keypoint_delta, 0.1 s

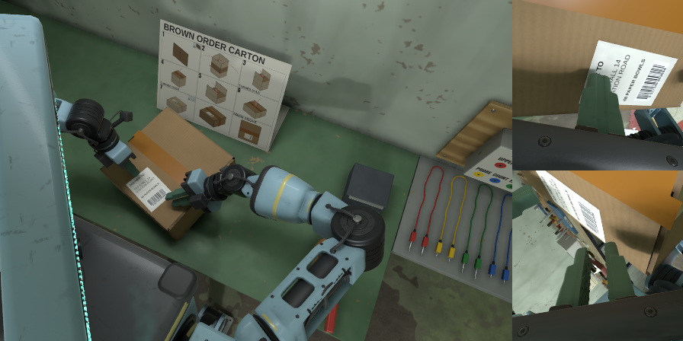R -221 893 314, -87 49 -5, 46 79 -40, 16. L -338 898 397, 27 94 -22, 72 -34 -60, 0. Base. Camera 1054, 0 91 41, 100 0 0

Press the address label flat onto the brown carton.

R500500500500500499500500499 L500501500500500501500499501 B500500500
